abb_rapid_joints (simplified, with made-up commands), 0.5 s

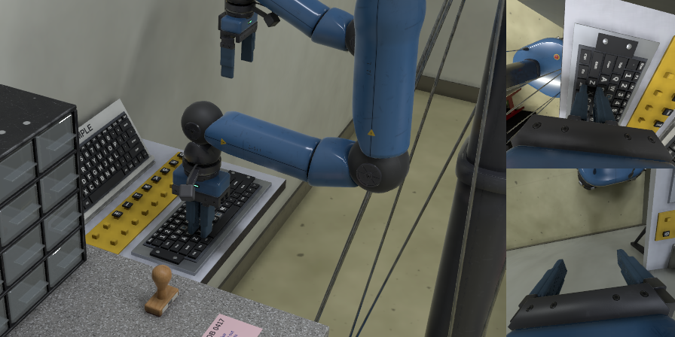R joints 6 14 97 0 -111 -6, 511 -260 146, 0 0 -100, 0 100 0, 94. L joints -1 -12 106 0 -93 -88, 358 209 31, 0 0 -100, 100 1 0, 16. Torso joints 831. Base. Camera -233 1360 952, 33 -79 -52, -91 -42 5
T_ROB_R: MoveAbsJ [5.8,13.9,96.8,0.0,-110.8,-5.8], v10, fine, tool0;
T_ROB_R: g_MoveTo 94.0;
T_ROB_L: MoveAbsJ [-1.4,-12.5,105.8,0.0,-93.0,-88.1], v10, fine, tool0;
T_ROB_L: g_MoveTo 15.7;
Set_torso [830.8];
Set_base [0.0,0.0,0.0];

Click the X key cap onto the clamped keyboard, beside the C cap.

T_ROB_L: MoveAbsJ [-1.4,-12.4,105.2,0.0,-92.5,-88.1], v10, fine, tool0;
T_ROB_L: g_MoveTo 30.7;
Set_base [-0.1,0.0,0.0];
